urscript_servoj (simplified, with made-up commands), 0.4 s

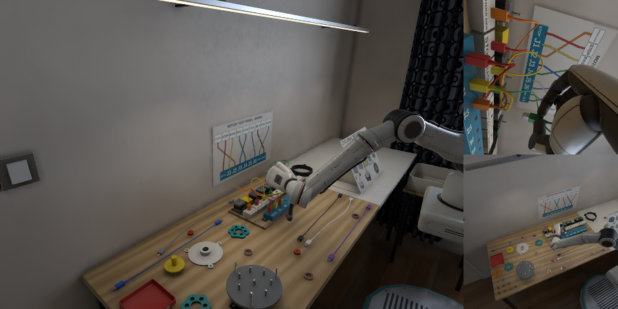R joints -43 61 71 125 -100 -86, 717 233 160, 16 -93 -33, 97 9 21, 0, tips 25 51 154, 27 79 157, 9 64 89, -15 61 79, -31 60 72. Torso joints 536. Base. Camera 212 1317 717, 56 -75 -35, -80 -60 1
servoj([-0.7509, 1.0580, 1.2395, 2.1738, -1.7372, -1.5033])
rq_move(255)
set_thumb([0.025, 0.051, 0.154])
set_index([0.027, 0.079, 0.157])
set_middle([0.009, 0.064, 0.089])
set_ring([-0.015, 0.061, 0.079])
set_little([-0.031, 0.060, 0.072])
set_torso([0.536])
set_base([0.000, 0.000, 0.0000])

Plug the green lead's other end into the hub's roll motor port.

servoj([-0.6501, 1.0464, 1.2605, 2.2620, -1.6250, -1.5762])
set_thumb([0.027, 0.064, 0.148])
set_index([0.029, 0.068, 0.150])
set_ring([-0.015, 0.062, 0.079])
set_little([-0.030, 0.060, 0.072])
set_base([0.000, 0.000, -0.0001])
